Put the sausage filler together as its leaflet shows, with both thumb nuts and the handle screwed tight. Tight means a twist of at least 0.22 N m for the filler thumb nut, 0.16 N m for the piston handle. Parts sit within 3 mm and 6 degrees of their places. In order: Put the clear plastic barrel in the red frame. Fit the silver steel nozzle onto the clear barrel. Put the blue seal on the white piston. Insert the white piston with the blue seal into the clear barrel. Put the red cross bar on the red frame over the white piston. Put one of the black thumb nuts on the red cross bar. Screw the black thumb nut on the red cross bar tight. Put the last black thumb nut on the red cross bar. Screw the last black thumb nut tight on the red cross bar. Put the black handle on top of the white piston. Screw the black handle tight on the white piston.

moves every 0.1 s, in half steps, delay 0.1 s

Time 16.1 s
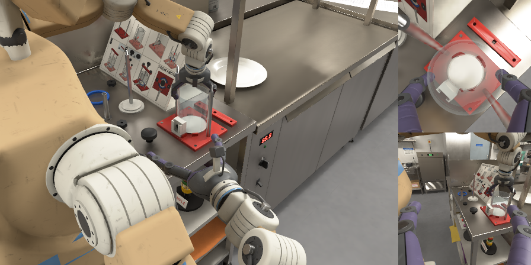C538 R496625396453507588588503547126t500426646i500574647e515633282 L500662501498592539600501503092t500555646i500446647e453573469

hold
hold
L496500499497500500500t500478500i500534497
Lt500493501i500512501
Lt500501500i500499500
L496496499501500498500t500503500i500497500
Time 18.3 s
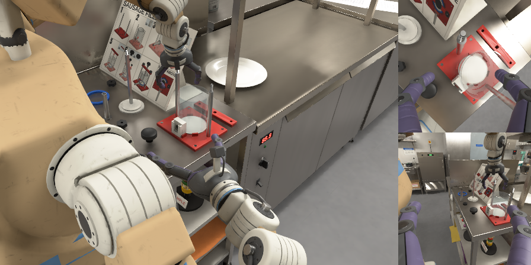C538 R496625396452507588588503547126t500426646i500574647e515633282 L486649502509593535598486512089t500554646i500447647e432559487

L385504523466474463500t500494500i500511500
L386508526463476466500t500492500i500512500e293548541
L386510528461478469500t500492500i500512500e299560509
L389514531458478472500t500492500i500512500e323568482
L392518534454478476500t500493500i500505500
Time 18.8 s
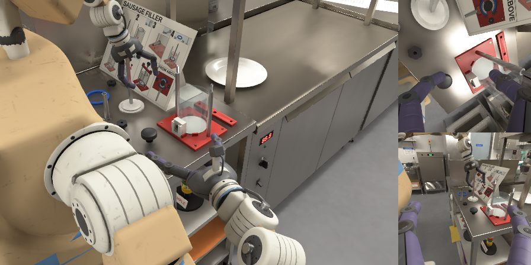C538 R495624396453507588588503547126t500426646i500574647e515632282 L456650507537592512583462540063t500544646i500465647e379569502

L393522535452480479500t500489500i500505500
L396532535448480484500t500488500
L400542533445480490500t500495499i500512498
L416556528447482494500t500496500i500501500
L432566521450484497500t500498500i500499500e543516524
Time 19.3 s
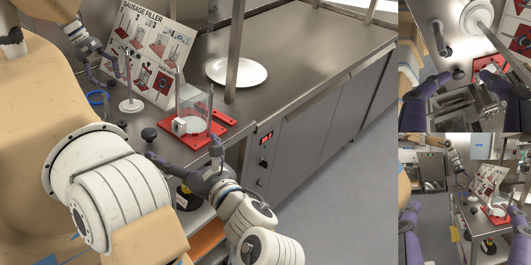C538 R495624396453507588588503547126t500426646i500574647e515632282 L429658516553582480566475571039t500530646i500474647e353583494

L454568511462488499500e550526527
L476564500473492501500
L490548497483494501500
L495528496492496501500
L497512495
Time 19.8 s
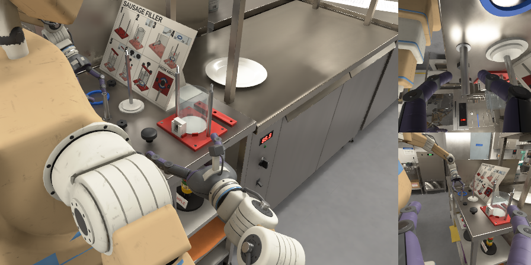C538 R495624396453507588588503547126t500426646i500574647e515633282 L418675519557571460558499581038t500528646i500473647e365589499

hold
hold
hold
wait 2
L503496497
L504494495
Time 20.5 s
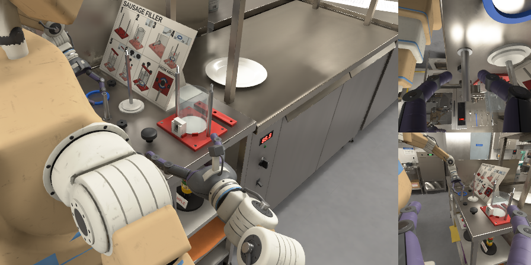C538 R495624396453507588588503547126t500426646i500574647e515633282 L418677519558571459558500582038t500528646i500473647e365590499

hold
hold
L501498496
L509508492
L517518486
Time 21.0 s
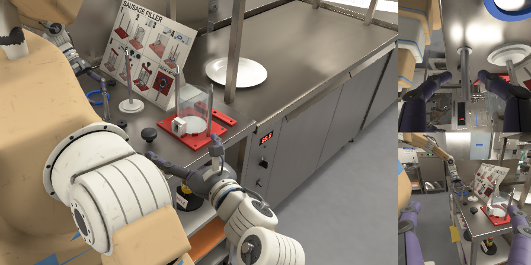C538 R495624396453507588588503547126t500426646i500574647e515633282 L419677518558571459558500582038t500528646i500473647e365590499

L521522481
L521522481
L517518483
L515514486
L508506491
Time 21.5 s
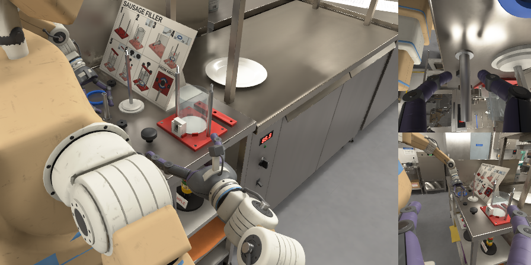C538 R495624396453507588588503547126t500426646i500574647e515633282 L424683515557571459558500582038t500528646i500473647e367593499

hold
hold
Lt500494500i500505500
hold
Lt500494500i500505500
Lt500494500i500505500
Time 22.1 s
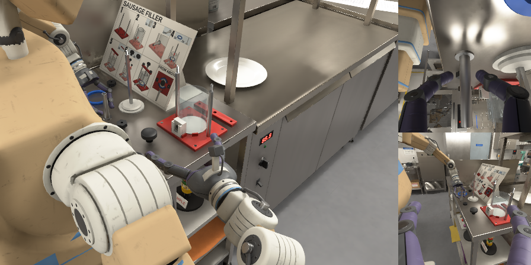C538 R495624396453507588588503547126t500426646i500574647e515633282 L425684514557571459558500582031t500524646i500476647e367593499

Lt500494500i500505500
Lt500494500i500505500
Lt500494500i500505500
Lt500494500i500505500
Lt500499500i500505500
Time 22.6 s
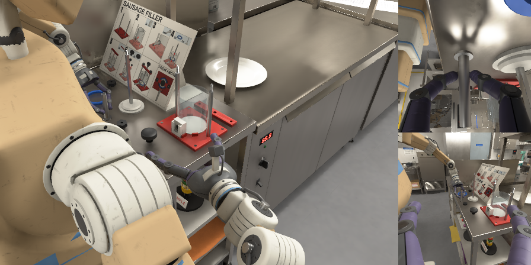C538 R495624396453507588588503547126t500426646i500574647e515633282 L425684514557571459558500582015t500515646i500483647e367593499

Lt500491496i500514495
Lt500482490i500527486
Lt500475486i500535479
L501494498
L503478497501500498500t500475487i500536479
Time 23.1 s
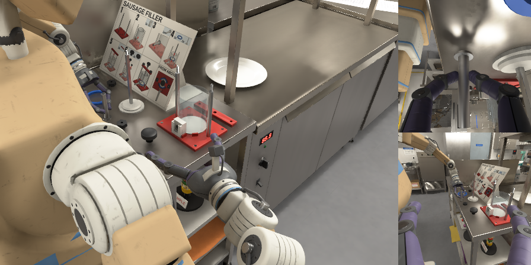C538 R495624396453507588588503547126t500426646i500574647e515633282 L425684514557571459558500582010t500512645i500485646e367593499

L507460492505502497500
L526448485526512491500t500476487
L548446475548524484500
L564452465567534481500
L574462460578540483500
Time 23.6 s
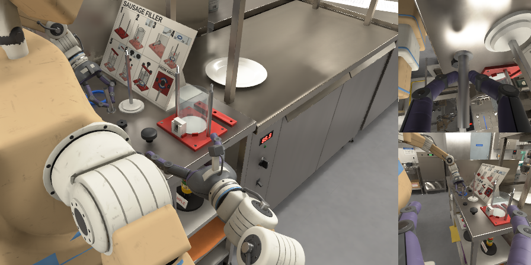C538 R495624396453507588588503547126t500426646i500574647e515633282 L430675512559574468564481575010t500512645i500485646e359588497

L575472456581542488500
L576480455583544492500
L575484453584544498500
L574488451583546505500
L573492449582544512500e603504536
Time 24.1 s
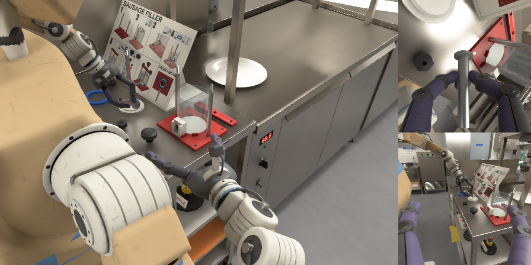C538 R495625396453507588588503547126t500426646i500574647e515633282 L451669502560580503579440511010t500512645i500485646e359587497

L575496446582544518500e642506538
L574500448577540524500
L571504448570536526500
L566504457560530525500
L560506462550524522500e721500427
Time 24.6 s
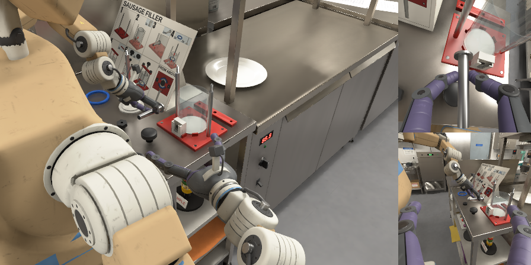C538 R496624396453507588588503547126t500426646i500574647e515633282 L470669489554576536578471444010t500512645i500485646e399588503

L546508471535516517500e664498423
L531506482524508512500e605502437
L512504495e551500462
hold
L496498502502498501500
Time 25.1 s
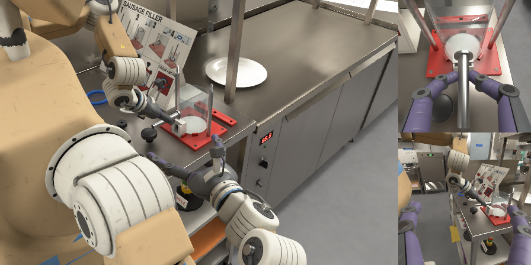C538 R496625396453507588588503547126t500426646i500574647e515633282 L481670483551571549570499429010t500512645i500485646e435588489

hold
hold
hold
hold
L494498500
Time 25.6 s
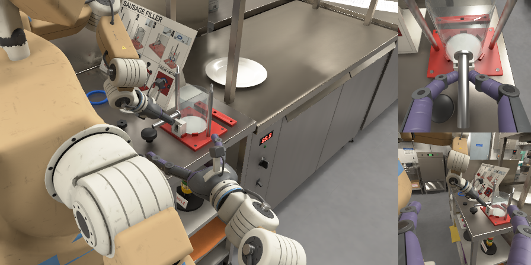C538 R496625396453507588588503547126t500426646i500574647e515633282 L481671483550571550571500429010t500512645i500485646e436588488

L493500502t500476488i500536478
hold
L496498499
hold
hold
L497502495
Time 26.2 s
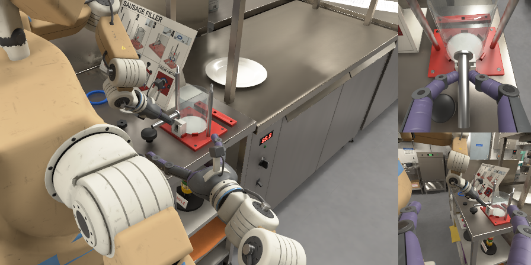C538 R496625396453507588588503547126t500426646i500574647e515633282 L481671483550571550571500429010t500512646i500485646e436588488

L498508493501498498500e517502486
L498512493e521500481
L498512496500498500500e513498488
L498514499
L497512500
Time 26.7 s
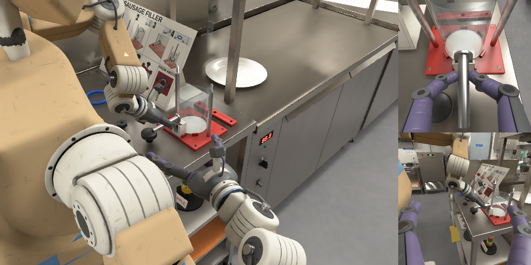C538 R496625396453507588588503547126t500426646i500574647e515633282 L481674483549570551572500431010t500512646i500485646e439589485

L497514500
L497514500
L496514499
L496514499e486518507
L497514497
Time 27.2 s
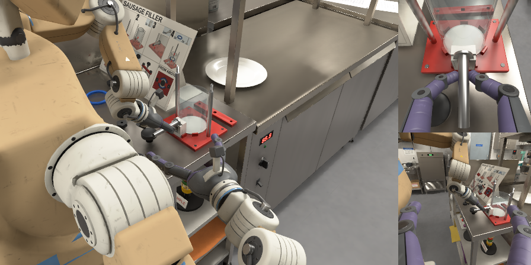C538 R496625396453507588588503547126t500426646i500574647e515633282 L481679483549570551572500431010t500512646i500485646e438591486

L496514499
L496514499
L497512497
L497506497
hold
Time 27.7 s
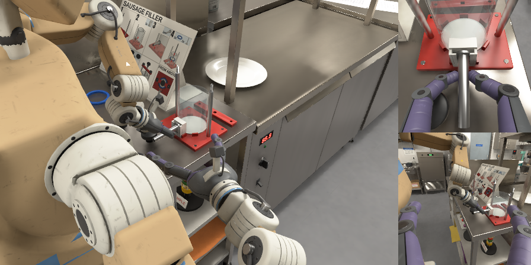C538 R496625396453507588588503547126t500426646i500574647e515632282 L481683483549570551572500431010t500512646i500485646e437595486

hold
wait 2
Lt500488495i500520491
L498496499499500502500t500499500i500501500e491502508
Lt500502500i500498500
L494496498501500498500t500504500i500496500
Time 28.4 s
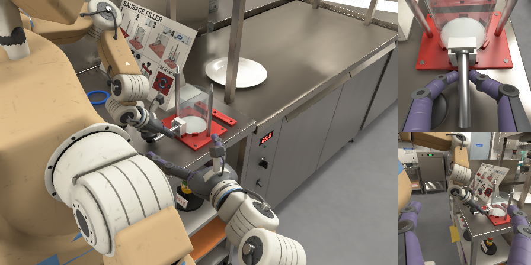C538 R496624396453507588588503547126t500426646i500574647e515632282 L481683483549571551572500431013t500513646i500484647e436595487

L488486490t500511499i500491499
L477472483498498499500t500524499i500478499e516498487
L462464491491492498500t500531500i500469500e514472496
L448462508481480494500t500535500i500464500e481464526
L429470536467464493500t500524500i500475500
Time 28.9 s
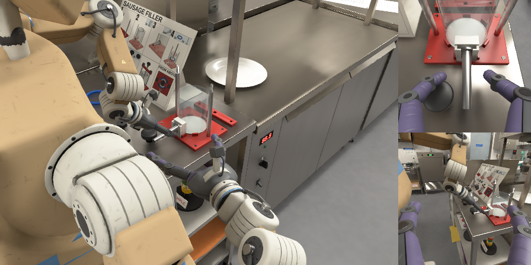C538 R496625396453507588588503547126t500426646i500574647e515633282 L476678481549572549574495433066t500542646i500459647e437594486

L415480556457454492500
L408488564451448492500
L412492562454448492500
L411496561456446493500
L411498561459444496500
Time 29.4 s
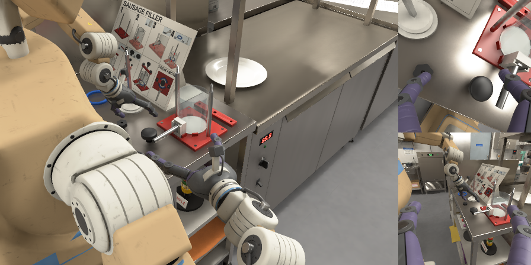C538 R495624396453507588588503547126t500426646i500574647e515632282 L453675495535586537593472478103t500560646i500440647e401586503

L411500563462444499500
L414502566463442503500
L417504569465442504500
L419504573468440507500
L425506578471440509500
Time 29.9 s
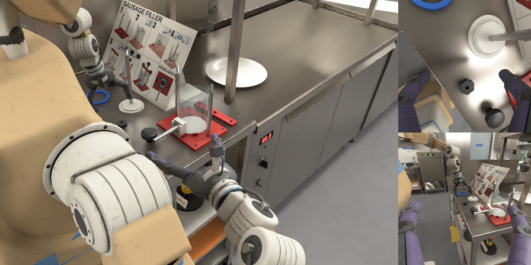C538 R495625396453507588588503547126t500426646i500574647e515632282 L429676513519596519589475539103t500560646i500440647e370584501

L434510583474440512500
L444514586478446513500e538496509
L454516584482454511500e558500516
L463516576489462509500
L472516560493474508500
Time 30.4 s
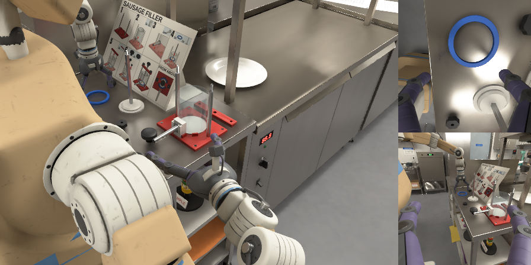C538 R495624396453507588588503547126t500426646i500574647e515633282 L414681536504600503560495580103t500560646i500440647e374584502

L480512541498484506500
L488506524499490504500
L494502510
hold
hold
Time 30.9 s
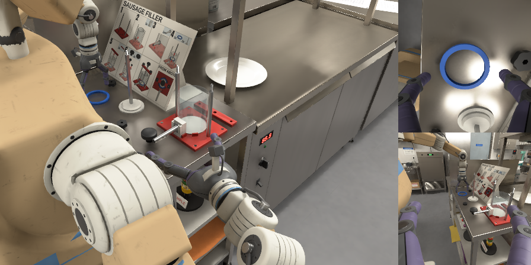C538 R495624396453507588588503547126t500426646i500574647e515633282 L410684544501600499550500587103t500560646i500440647e384587503

hold
hold
L501496496
L502496494
hold
L501496496
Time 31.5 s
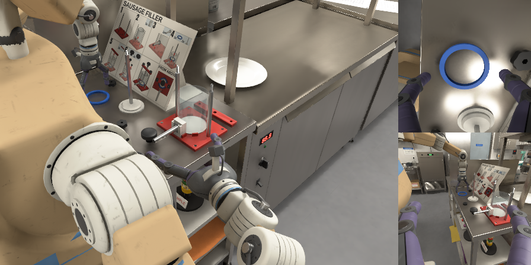C538 R495624396453507588588503547126t500426646i500574647e515633282 L410684544500600500550500587103t500560646i500440647e384587503

hold
hold
L500508497
L500522497
L500526497502500501500
L500522497
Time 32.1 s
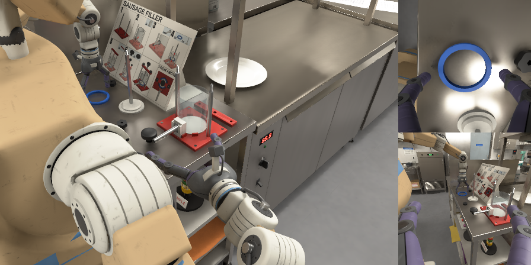C538 R495624396453507588588503547126t500426646i500574647e515633282 L411687544500600500550500586103t500560646i500440647e385588503

L498516496
L498512496
hold
L500504497
hold
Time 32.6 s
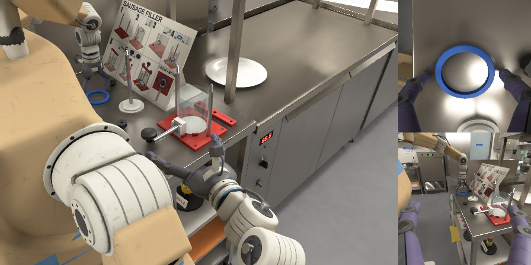C538 R495624396453507588588503547126t500426646i500574647e515632282 L410690543499600500550501586104t500560646i500440646e387591503

hold
Lt500485500i500512500
hold
Li500513500
Lt500493500i500513501
Lt500506500i500505501
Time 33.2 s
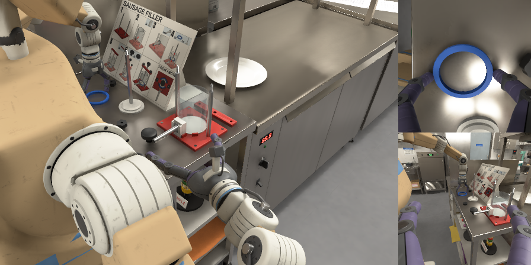C538 R496624396453507588588503547126t500426646i500574647e515633282 L411690543500600500550500586088t500551646i500445646e387591503

Lt500503501i500509502
L498492499i500508501
L498472499t500497500i500510501
L501444493505488494500t500495500
L504414483509468487500t500494500i500506500
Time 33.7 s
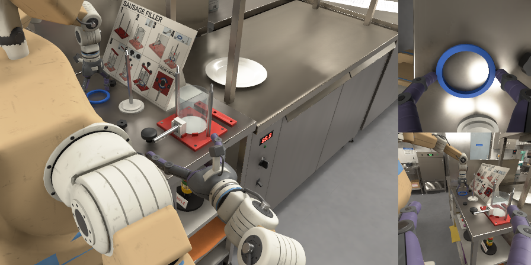C538 R496625396453507588588503547126t500426646i500574647e515633282 L411688543499600500550500586087t500555646i500450647e386589503

L508396472508448478500
L517386465508432472500i500507500
L525384461504428471500
L534384461498434472500
L541384461495444472500
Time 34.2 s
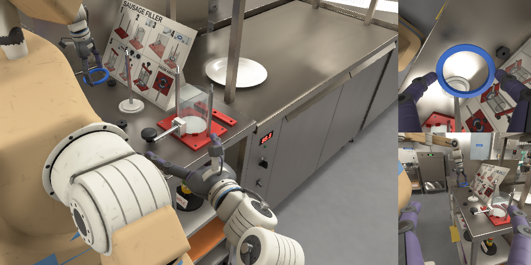C538 R495624396453507588588503547126t500426646i500574647e515633282 L415662537516598512503487599086t500554646i500450647e362581498

L547388464494452476500
L560396467493460481500e522466505
L576406473490466484500e542452515
L584438480492474485500e548452515
L574492487495482490500e546470514
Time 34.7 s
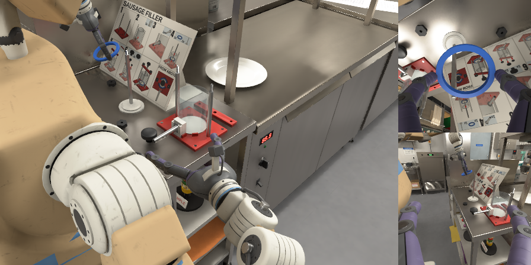C538 R495624396453507588588503547126t500426646i500574647e515633282 L430634529530594519459495591086t500554646i500451647e361574497

L552542495497490495500e535494512
L523580498
L504598498
L496604499
L497600500
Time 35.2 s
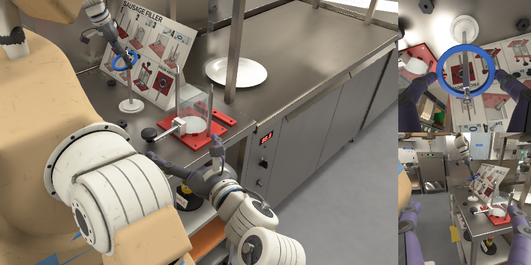C538 R495624396453507588588503547126t500426646i500574647e515632282 L442649528532593519450500587086t500554646i500451647e369576500

L500596500
L503588500
L503584500
L500566500
L500548500
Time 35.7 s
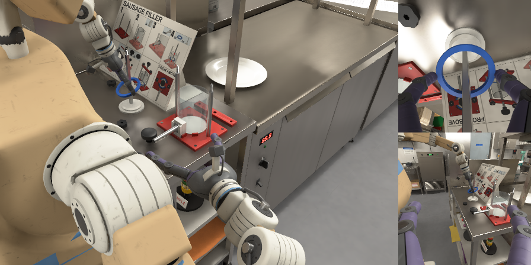C538 R495624396453507588588503547126t500426646i500574647e515632282 L443671529532593518450500587086t500554646i500451647e373582502

L498528499
hold
hold
hold
L501512498
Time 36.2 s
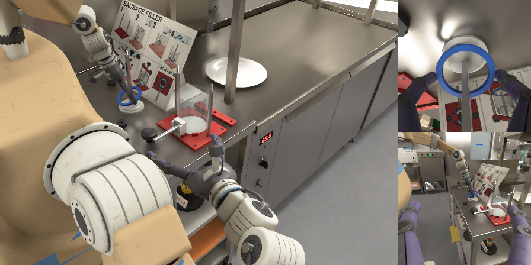C538 R495624396453507588588503547126t500426646i500574647e515632282 L443679529532593519451500587086t500554646i500451647e375585502

L501524498
L501528498
L503522500501498498500
L503518500
L503514500
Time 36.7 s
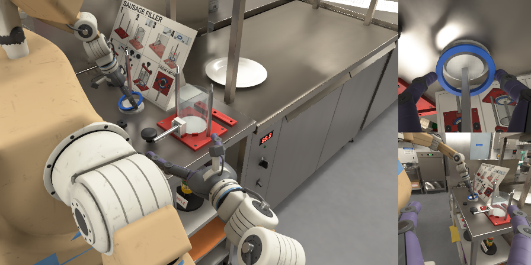C538 R495624396453507588588503547126t500426646i500574647e515632282 L443685530532593519450500587086t500554646i500451647e377588502

L503512500
L501510498
Lt500496500i500506500
L498504499
hold
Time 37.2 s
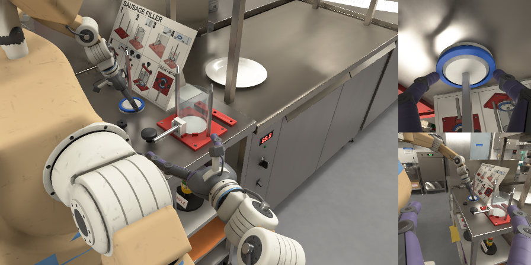C538 R495624396453507588588503547126t500426646i500574647e515632282 L444687530533592519450500587080t500551646i500454646e379589503

hold
L498500499t500497500i500504500
L497498497501500498500t500499500i500502500
L498498499500500500500t500501500i500499500
L497496497t500504500i500496500
L495486496499500502500t500506500i500494500e502490501
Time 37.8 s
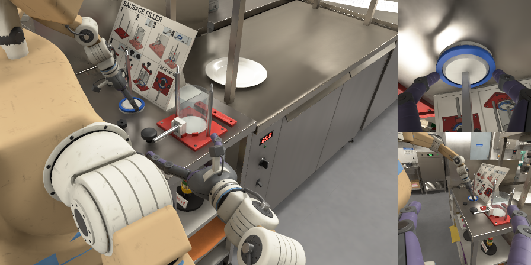C538 R495624396453507588588503547126t500426646i500574647e515632282 L444687530533592519450500587080t500551646i500454646e378589502

L492478493t500511500i500486500e494484500
L492474493t500506500i500489500
L494476495t500502500i500493500
L497484497
L498492499
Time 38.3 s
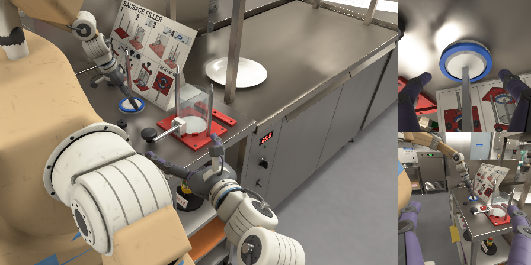C538 R495624396453507588588503547126t500426646i500574647e515633282 L443683529533592519450500587101t500559646i500441646e376586502

hold
hold
L498490496t500494500i500507500
L497482495t500488500i500513500
L495472493500498500500i500513500
L494464492499496502500t500493500i500513500
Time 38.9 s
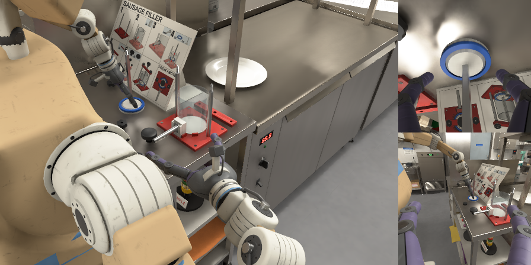C538 R495624396453507588588503547126t500426646i500574647e515633282 L443681529533593519450500587090t500553646i500447646e375586502

L492454491499494502500t500496500i500512500
L491448492499494502500t500496500i500512500
L491440489499492502500t500494500i500512500
L491440489499490504500t500492500i500512500
L492440491499490504500t500489500i500511500
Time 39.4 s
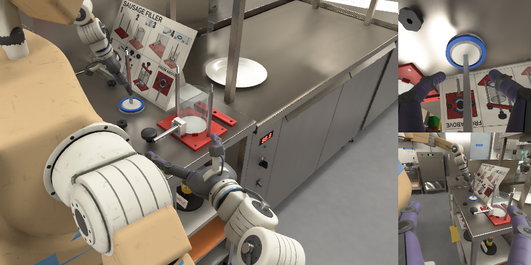C538 R495624396453507588588503547126t500426646i500574647e515633282 L440667527531593520444500583059t500542646i500467646e370581501

L492442491497490503500t500488500i500505500
L492444491497488503500t500488500i500504500
L494450492497490503500t500497499i500505499
L497456492497490503500t500491497i500518495
L498462493500492503500t500496499i500504499
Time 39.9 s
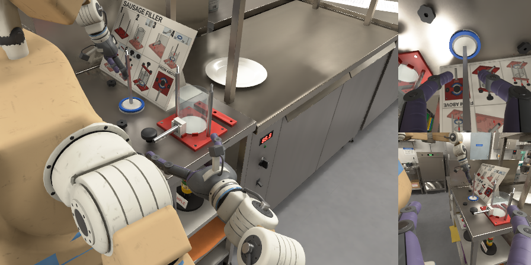C538 R495624396453507588588503547126t500426646i500574647e515633282 L438654525527594521437500578036t500528646i500476646e369577500

L501468496500492503500t500488497i500512496
L503476500499494502500t500501502i500491503
L504484501499496502500e511484502
L504488501
L503492500500498500500
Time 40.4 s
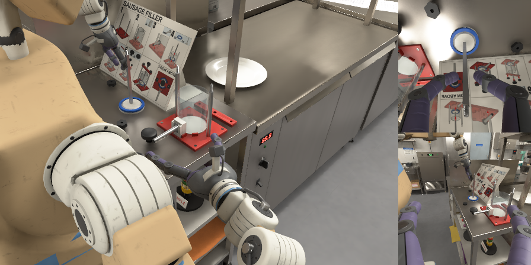C538 R495624396453507588588503547126t500426646i500574647e515633282 L439648525524595522432500574026t500523646i500481646e371574500

hold
hold
L505502504500502500500
L512508510
L517510514500502500500
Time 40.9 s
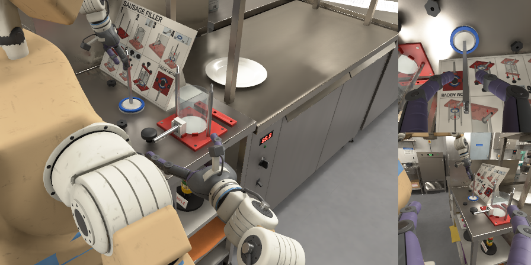C538 R495624396453507588588503547126t500426646i500574647e515633282 L440647526524595522432500573031t500525646i500476647e372573501

L517508514
L514506512501502498500
L509504508
hold
hold
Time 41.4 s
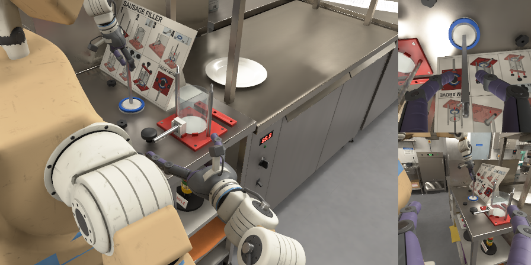C538 R495624396453507588588503547126t500426646i500574647e515633282 L444650530524595521433500575031t500525646i500476647e376574502

L500496497
hold
Lt500495500i500505500
hold
Lt500494500i500505500
Lt500495500i500505500
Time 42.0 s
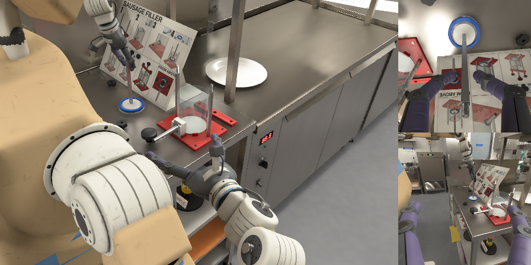C538 R495624396453507588588503547126t500426646i500574647e515633282 L444650530524595522433500575022t500520646i500481647e376574502

Lt500495500i500505500
Lt500495500i500505500
Lt500495500i500506500
Lt500495500i500506500
Lt500494500i500506500
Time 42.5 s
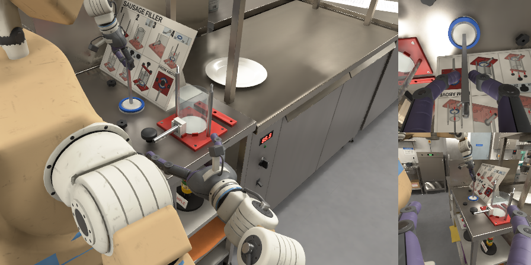C538 R495624396453507588588503547126t500426646i500574647e515633282 L444650530524595522433500575009t500513646i500487647e376574502

Lt500500499i500503500
Lt500490495i500514493
Lt500481489i500527484
Lt500474485i500535476
L500494497t500475486i500534478
L498490496
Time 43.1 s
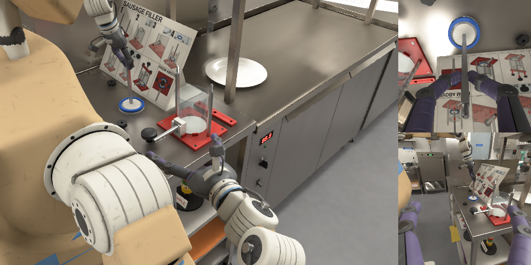C538 R495624396453507588588503547126t500426646i500574647e515633282 L444651530524595522433500575003t500511645i500491646e376574502

L501482493
L503474490
L509462484
L515450476
L523440467e524460497
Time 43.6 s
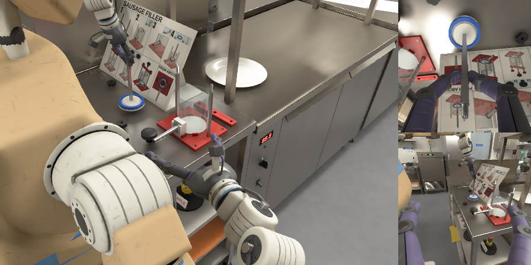C538 R495624396453507588588503547126t500426646i500574647e515633282 L446643527525594522433500575003t500511645i500491646e377571502

L527434460e531444492
L533428452499498502500e537432487
L539426446e543424481
L547424443e549424476
L552426439500498500500e556426469
